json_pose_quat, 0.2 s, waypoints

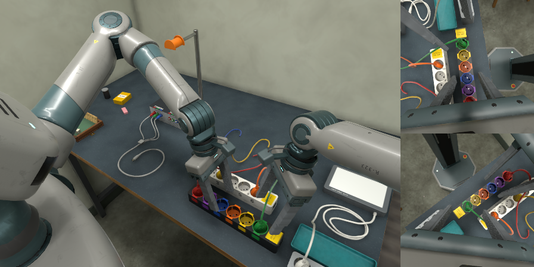R 469 -97 915, -20 15 -97, 60 80 0, 95. L 440 32 885, 3 -26 -97, -99 -14 0, 68. Camera 113 -271 1490, 51 58 -64, 71 -70 -7
{"right": {"position": [0.469, -0.097, 0.915], "rotation": [0.123, -0.316, -0.940, -0.040], "gripper": 0.095}, "left": {"position": [0.440, 0.032, 0.885], "rotation": [0.087, 0.749, -0.650, 0.097], "gripper": 0.068}}

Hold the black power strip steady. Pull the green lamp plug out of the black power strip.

{"right": {"position": [0.462, -0.091, 0.880], "rotation": [0.126, -0.315, -0.940, -0.043]}, "left": {"position": [0.443, 0.022, 0.845], "rotation": [0.085, 0.747, -0.652, 0.097]}}
